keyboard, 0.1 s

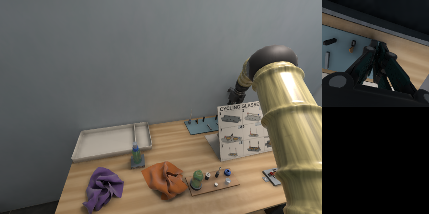R 505 595 797, -3 99 12, 98 0 21, 3. Base. Camera 678, 0 59 81, 100 0 0

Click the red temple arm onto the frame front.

> x3
